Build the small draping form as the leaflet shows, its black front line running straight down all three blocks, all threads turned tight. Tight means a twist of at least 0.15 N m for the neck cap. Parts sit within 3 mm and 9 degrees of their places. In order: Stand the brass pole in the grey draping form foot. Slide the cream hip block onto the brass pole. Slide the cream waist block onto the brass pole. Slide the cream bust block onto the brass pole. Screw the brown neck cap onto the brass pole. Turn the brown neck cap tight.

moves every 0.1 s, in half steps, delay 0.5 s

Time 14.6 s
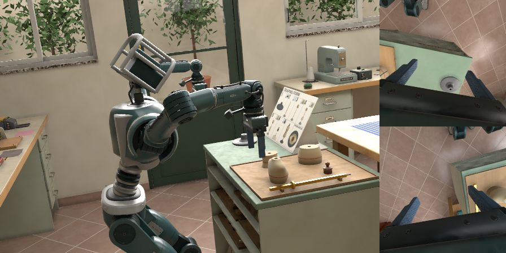C514 R543620617500600501483500599110e484564571 L499617814500600500483500599110e424560809

hold
B501499496
B503497487
B506495475
B509493462
B511490450
B513487441
B515486433
B516485427
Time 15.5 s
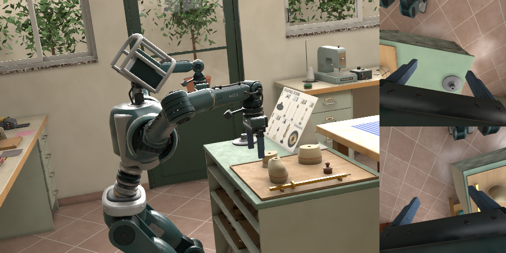C514 R542620614500600500486500599110e483564570 L503617811500600500486500599110e427560809

B516484425
B516484425
B516484426
B516485428
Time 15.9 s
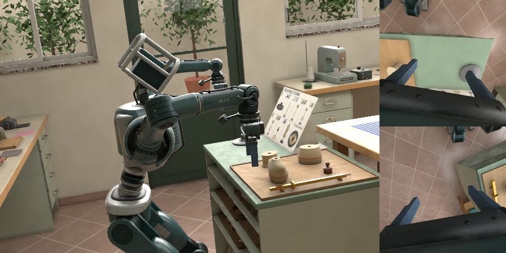C514 R535620594500600500501500600110e471564561 L528617795500600500502500600110e449560805

B515487435
B513488442
B510490453
B508493464
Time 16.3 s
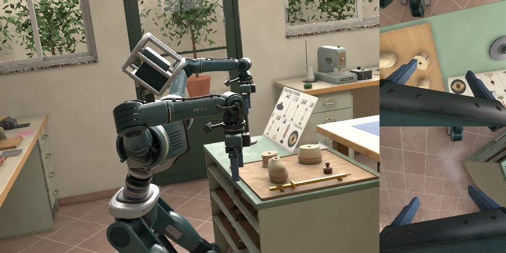C514 R519620567500600501524499597110e450564549 L557617764500600500524500597110e483560792

B505495476
B502498489
hold
hold
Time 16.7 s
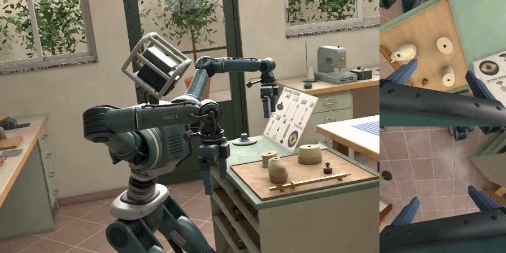C514 R502620547501600500542499591110e429564543 L577617734500600500542500591110e510560774

hold
hold
hold
hold
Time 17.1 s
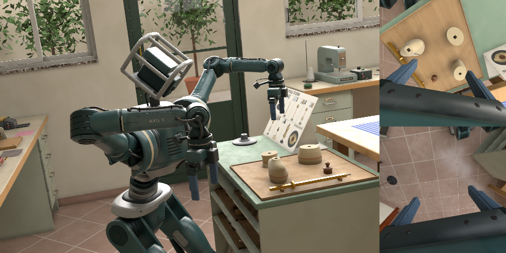C514 R496620542501600501547499588110e421564542 L581617724500600500547500588110e520560766

L502512514491508498460
L505526524481518498460
L508552529467532497460
L514572521456548494460e491600551
L519584485453566492460e511596531
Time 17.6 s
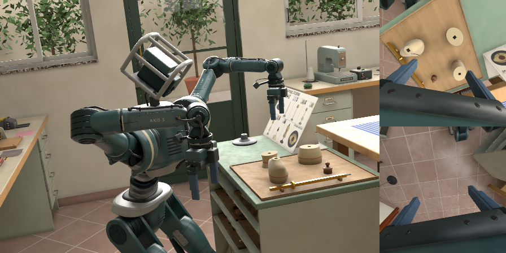C514 R496620542500600500547500588110e421564542 L581617725500600500547500588110e519560767

L523582450457576487465
L526572417463580482500
L525556401471580478500
L523540394480580477500e586658440
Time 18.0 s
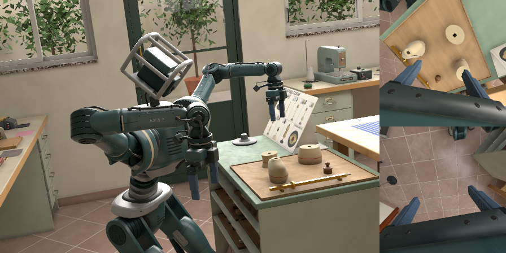C514 R496620542500600500547499588110e421564542 L582622729500599486559511580088e517571774

L524526390484580475500e591624413
L523516384491586473500e590584395
L522510386496590469500e588546384
L524506393501594473500e580504385
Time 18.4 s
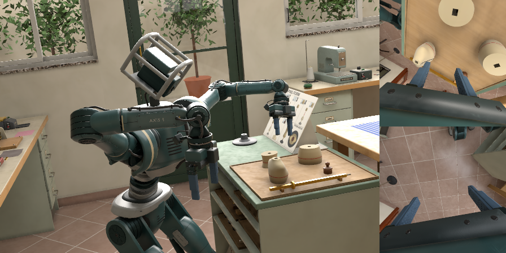C514 R496620542500600500547499588110e421564542 L587639719492590456592524532052e525594778

L526506407505592476500e570464395
L525512424508588483500e558446401
L522520441510582490500e546444404
L516522459510562497500e529460419
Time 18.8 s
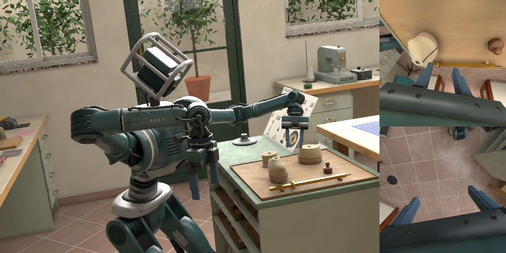C514 R496620542500600500547500588110e421564542 L592645696480587454595506470044e544621760

L509518474506542502500e516478439
L504512488503522502500e508488466
L502506494500508500500
hold
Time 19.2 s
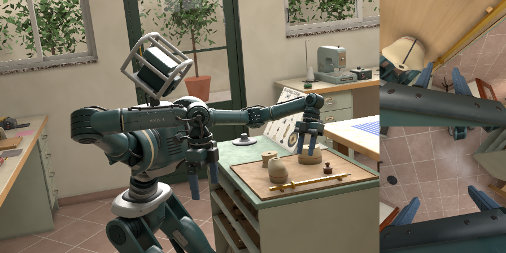C514 R496620542500600500547500588110e421564542 L598647675469592475554495416044e560616736

hold
hold
hold
L497512500
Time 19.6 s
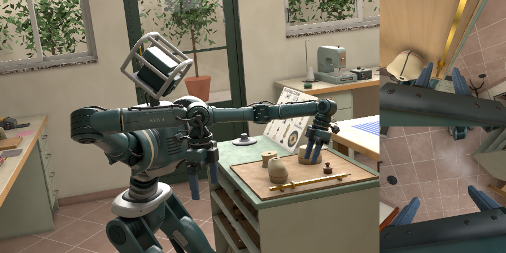C514 R496620542500600500547500588110e421564542 L600651669463593493521501402044e564610722

L494528498
L489548494500502500500
L486560492
L486568495
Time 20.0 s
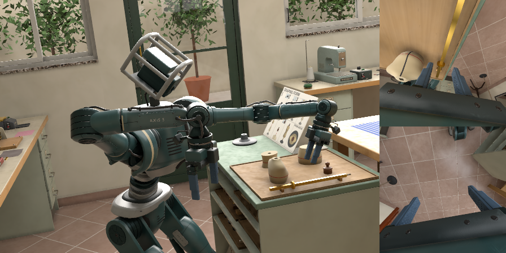C514 R496620542500600500547500588110e421564542 L600651668464593492521500402044e564610722

L488566496
L490558497
L491546498
L496530499
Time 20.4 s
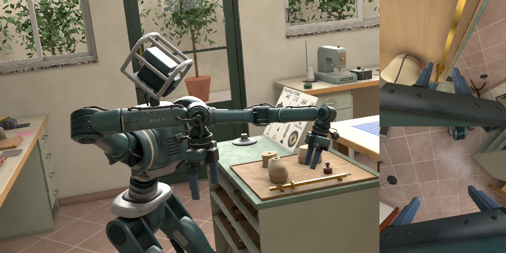C514 R496620542500600500547500588110e421564542 L598658667463593492520500402044e564613723

L498516499
L498506499
hold
hold
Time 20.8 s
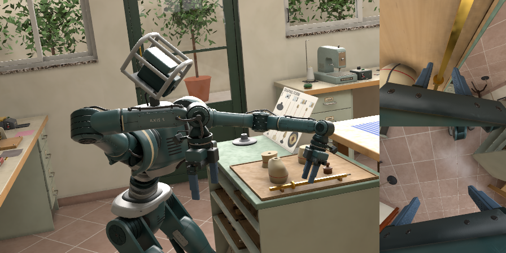C514 R496620542500600500547500588110e421564542 L596672666463593492520500402044e563619724

L500500500500500500460
L500500500500502500460
L500500500500502500460
L500500500500500500466
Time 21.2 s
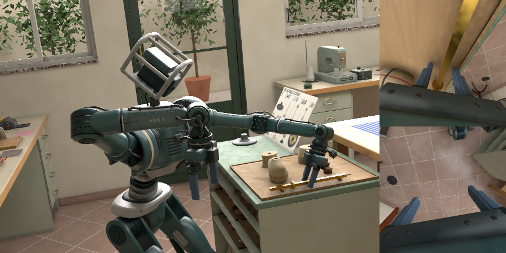C514 R496620542500600500547500588110e421564542 L595675666463593492520500402044e562621724

hold
hold
hold
hold
hold
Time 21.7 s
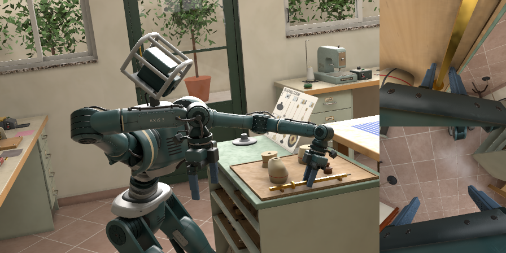C514 R496620542500600500547500588110e421564542 L595675666463593493519500402025e562621724

hold
L500494500
L500484500
L500464500e505480504
L500446500e506470505
L503424500
L502410501501500498500
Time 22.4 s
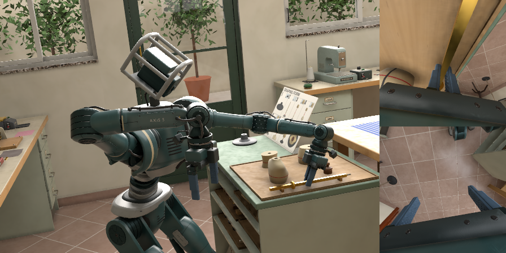C514 R496620542500600500547500588110e421564542 L595675666463593492519500402011e562621724

L504398508500502490500
L507394518500504480500e499440532
L511392531501506468500e492434547
L514392544502508458500
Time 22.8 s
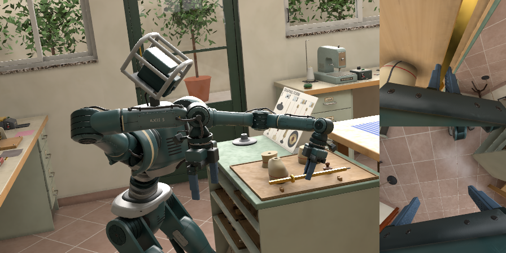C514 R496620542500600500547500588110e421564542 L595666666464593493519500402011e563618725

L518396559502508451500
L521402571501508446500
L524414584502510441500
L526422595502512438500
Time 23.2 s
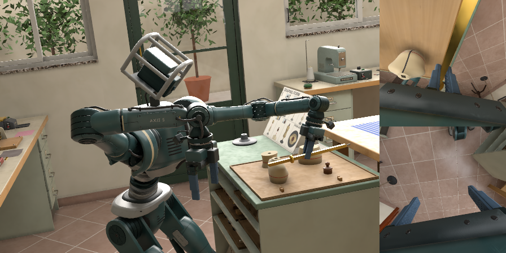C514 R496620542500600500547500588110e421564542 L597644669474596494517498402011e563608728

L525434602503512437500
L526444605502510434500
L527456603502510431500
L523466598502510431500
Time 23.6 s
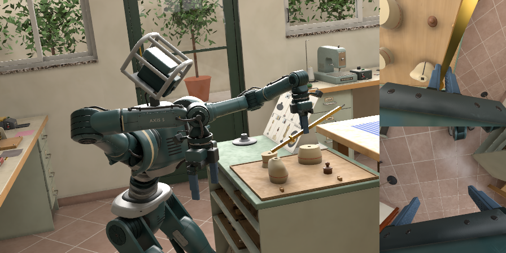C514 R496620542500600500547499588110e421564542 L601623683513599495510494401011e558598742

L520472586502510434500
L515478569503510440500
L509486544502508454500
L503492525500506470500
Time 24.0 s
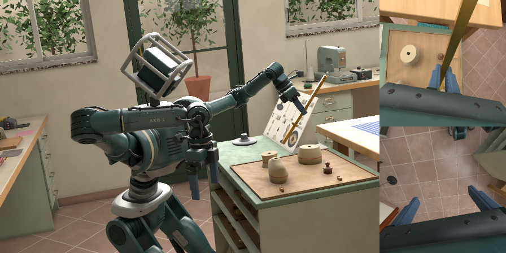C514 R496620542500600500547499588110e421564542 L607609705558581493498494400011e544598764

L502496511499504484500
L502498504
hold
hold
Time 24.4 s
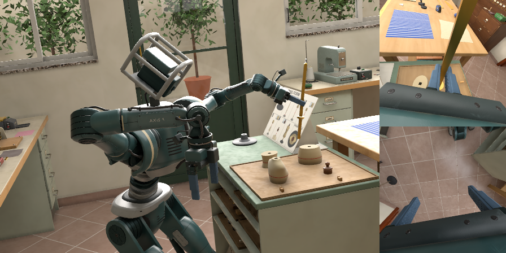C514 R496620542500600500547499588110e421564542 L610604722588546489488499401011e518601781

hold
R500494500e500494500 L498492499e503498500
R500482500e500482500 L498482499e503486500
R500470500e500470500 L500470500e501470498
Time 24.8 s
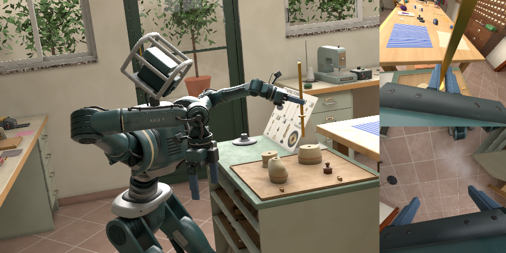C514 R496620542500600500547500588110e421564542 L611603724592537487486500401011e510601784

R500460500e500462500 L500458500e503462500
R500450500e499456502 L500448500e504460498
R500452500e499456502 L499450502e503458500
R500458500e500458500 L499456502e500458500
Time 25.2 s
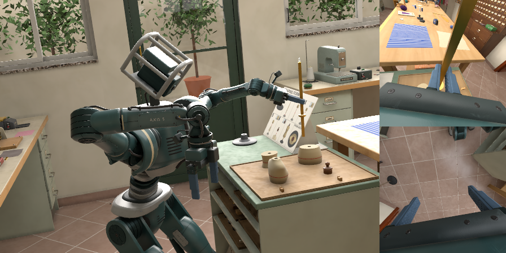C514 R496619542500600500547500588110e421564542 L611602724592537487486500401011e510601784

R498458499e500458500 L498458499e501458498
R498456499e500458500 L498456499e503458500
R500456500e500458500 L500456500e503458500
R500458500e500458500 L500456500e501458498
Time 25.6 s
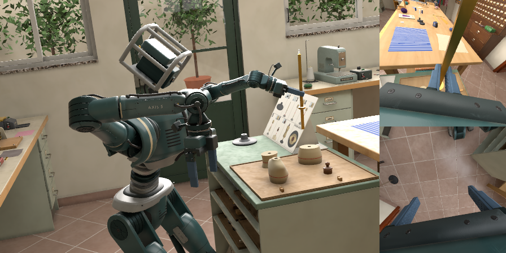C514 R496609542500600500547500588110e421556543 L611592724592537487486500401011e511593784

R500458500e500458500 L500456500e501456498
R500460500e500458500 L498458499e500456500
R500462500e500458500 L500460500e500458500
R500460500e500458500 L500460500e500458500
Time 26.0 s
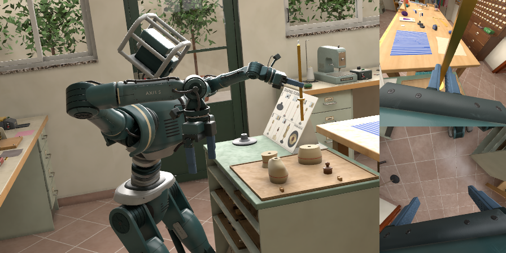C514 R496600542500600500547500588110e421547543 L611583724592537487486500401011e511584784

R500458500e500458500 L500458500e500458500
R500460500e500458500 L498458499e500458500
R500462500e500460500 L498460499e500458500
R500466500e498464499 L500466500e500460500
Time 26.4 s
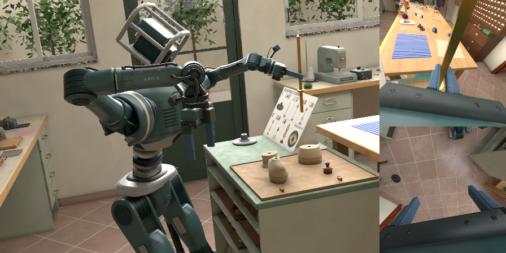C514 R496591542500600500547499588110e421537543 L611574724592537487486500401011e511575784

R498476499e500470497 L499476502e497466500
L499488502e497482500
hold
R500500500
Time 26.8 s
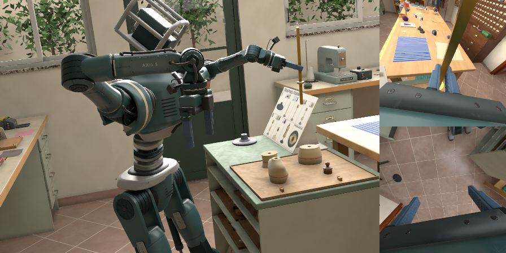C514 R496582542500600500547500588110e421528543 L611565724592537487486500401011e511566784

hold
hold
L495506519500490500500
L491520541500480500500
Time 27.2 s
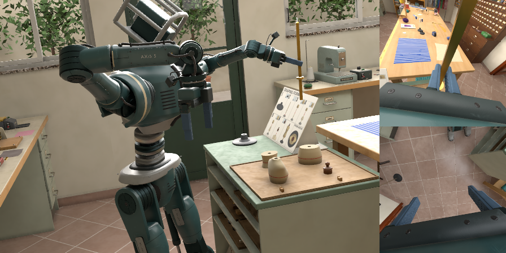C514 R496578542500600500547499588110e421522542 L611561724592537487486500401011e510559784

L486538575500466500500
L478548601502452501500
L473556618502444501500
L472560622502442501500e475504506
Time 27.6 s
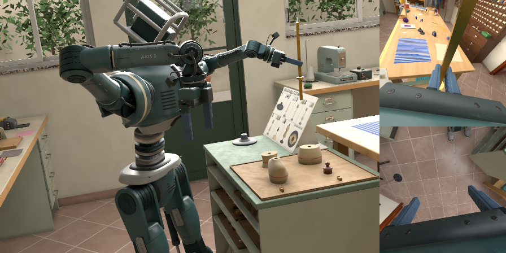C514 R496578542500600500547500588110e421522542 L611561724592537487486500401011e510559784

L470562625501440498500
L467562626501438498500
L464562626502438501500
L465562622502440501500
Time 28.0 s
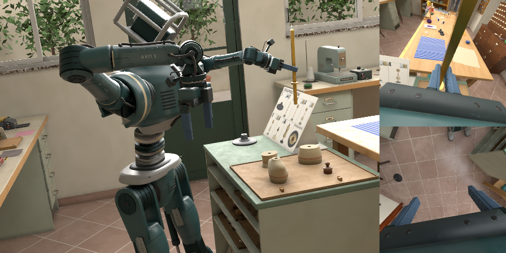C514 R496578542500600500547500588110e421522542 L607570742592538514515500401011e504559786

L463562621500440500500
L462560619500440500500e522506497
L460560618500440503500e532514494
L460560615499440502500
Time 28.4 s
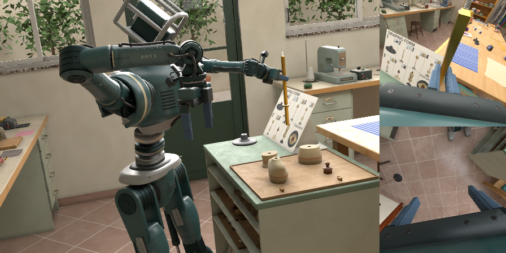C514 R496578542500600500547500588110e421522542 L601584769577537552556500417011e499558786

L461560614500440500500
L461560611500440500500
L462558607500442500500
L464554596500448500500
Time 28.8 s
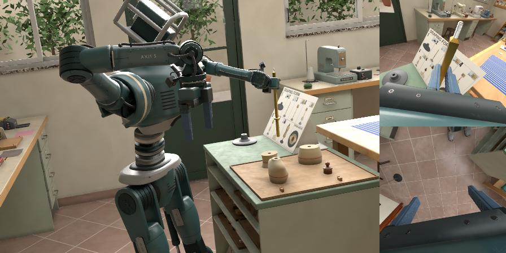C514 R496578542500600500547500588110e421522542 L594597795547537580586500450011e503558786

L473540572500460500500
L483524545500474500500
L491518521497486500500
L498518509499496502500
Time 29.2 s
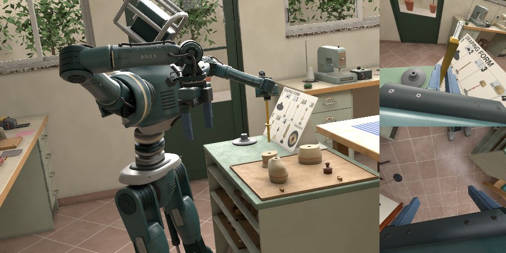C514 R496578542500600500547500588110e421522542 L586611820507537593600500492011e512560783

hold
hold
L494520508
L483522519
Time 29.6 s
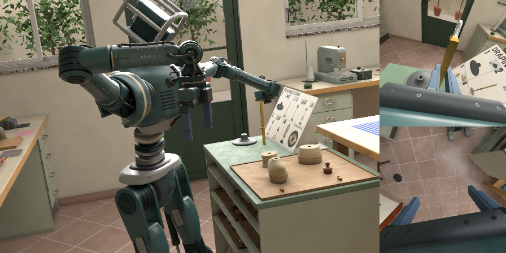C514 R495578542501600501547499588110e421522542 L581617834483537591598499519012e523562779

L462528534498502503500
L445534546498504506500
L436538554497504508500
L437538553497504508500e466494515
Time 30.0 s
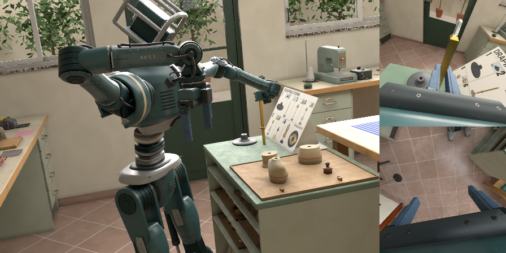C514 R495579542501600501547499588110e421522542 L580617834482536592598499520012e524562779

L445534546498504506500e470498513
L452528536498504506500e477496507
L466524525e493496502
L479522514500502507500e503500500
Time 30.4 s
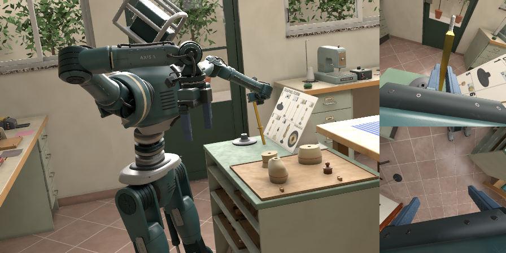C514 R495579542501600501547499588110e421522542 L570619843484534592598497519014e518561781

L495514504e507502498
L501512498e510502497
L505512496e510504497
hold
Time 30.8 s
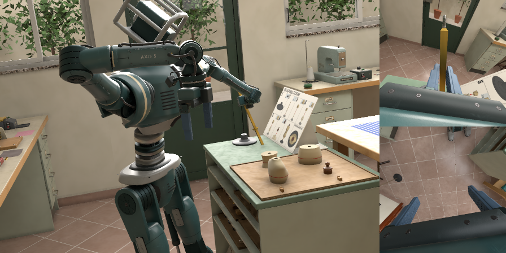C514 R496578542500600500547499588110e421522542 L559624853485534593598497517013e511559784

L502506497
hold
hold
L502508497
